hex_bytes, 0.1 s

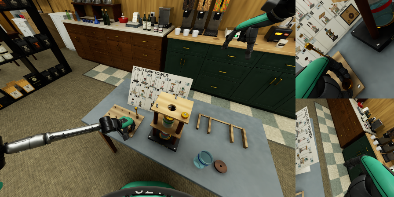R 370 180 455, 12 99 3, -32 1 95, 95, tips 15 -9 124, 24 102 126, 6 102 126, -10 40 66, -21 39 60. L -114 624 327, 0 100 0, -59 0 -80, 22, tips 15 -27 125, 24 -64 126, 6 -65 125, -10 -40 66, -21 -40 59. Base. Head 0 43. Camera 1389, 0 72 70, 100 0 0

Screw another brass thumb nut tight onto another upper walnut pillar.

800800800800800800013800800800800800800800800800800800800800800800800800800800800800F087FF7ED7FB8008107FA8008008008008007F38058007ED800800800800800
